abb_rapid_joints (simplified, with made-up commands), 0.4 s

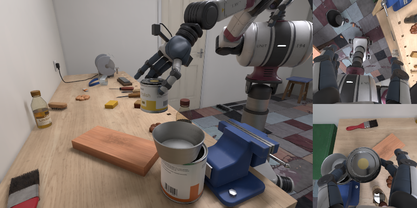R joints 123 -11 -50 75 -138 32 -81, 677 -517 266, 41 -49 -77, -77 -64 0, 71, tips 0 -49 145, 23 77 145, 0 40 146, -23 77 145. L joints 130 3 94 77 129 103 -9, 384 -69 439, 0 0 -100, 0 -100 0, 126, tips 0 76 145, 23 -74 147, 0 -74 147, -23 -74 147. Torso joints 316. Camera 1117 -415 381, -91 -20 -36, -21 98 -1
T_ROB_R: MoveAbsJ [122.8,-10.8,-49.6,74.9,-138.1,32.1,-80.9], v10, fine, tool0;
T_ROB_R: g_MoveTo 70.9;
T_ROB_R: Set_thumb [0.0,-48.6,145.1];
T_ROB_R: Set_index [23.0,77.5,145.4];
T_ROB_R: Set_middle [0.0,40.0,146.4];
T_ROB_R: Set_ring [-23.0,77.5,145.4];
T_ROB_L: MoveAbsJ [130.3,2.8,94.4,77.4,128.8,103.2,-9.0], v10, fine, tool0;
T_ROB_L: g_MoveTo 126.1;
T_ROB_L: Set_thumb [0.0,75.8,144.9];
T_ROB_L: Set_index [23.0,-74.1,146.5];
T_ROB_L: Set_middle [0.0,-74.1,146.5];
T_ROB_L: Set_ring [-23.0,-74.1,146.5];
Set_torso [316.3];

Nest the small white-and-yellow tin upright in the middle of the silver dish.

T_ROB_R: MoveAbsJ [118.1,-10.2,-48.0,58.6,-141.8,38.4,-76.9], v300, fine, tool0;
T_ROB_R: g_MoveTo 56.1;
T_ROB_R: Set_thumb [0.0,-13.4,138.1];
T_ROB_R: Set_index [23.0,77.3,145.5];
T_ROB_R: Set_middle [0.0,-9.9,127.4];
T_ROB_R: Set_ring [-23.0,77.3,145.5];
T_ROB_L: MoveAbsJ [130.3,2.8,94.4,77.5,128.8,103.2,-8.9], v10, fine, tool0;
